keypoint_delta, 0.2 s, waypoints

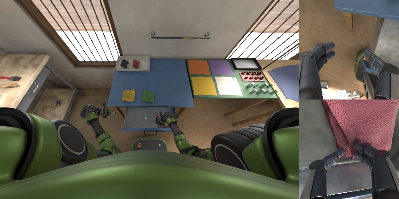R 114 1033 243, 12 99 0, 99 -12 2, 19, tips 0 -18 145, 12 18 147, -12 17 147. L -363 852 289, -10 96 25, 99 9 6, 65, tips 0 42 145, 12 -40 146, -12 -40 146. Base. Head 0 63. Camera 1705, 0 89 45, 100 0 0

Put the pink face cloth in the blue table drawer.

R500503499496501500504500501t500500501i500497500m500499500 L498500501508500497498501498t500500500i500500500m500500500 B499501500 E501500
